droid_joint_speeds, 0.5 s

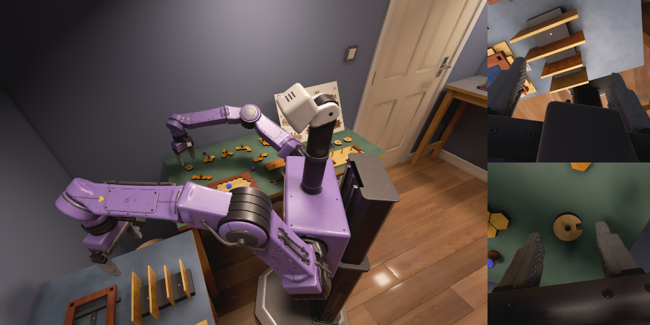R joints 123 33 49 60 91 105 -164, 622 -311 72, 0 0 -100, 54 84 0, 60. L joints 157 4 2 70 29 -105 34, 546 268 218, 0 0 -100, 0 -100 0, 94. Torso joints 604. Base. Camera 153 517 748, 16 -76 -63, -99 -15 -7

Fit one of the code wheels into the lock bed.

[-0.08, 0.00, 0.01, -0.02, 0.00, -0.08, 0.06, 0.36, 0.00, 0.00, 0.00, -0.01, 0.00, 0.00, 0.00, 0.00, 0.000, 0.000, 0.000, 0.000]
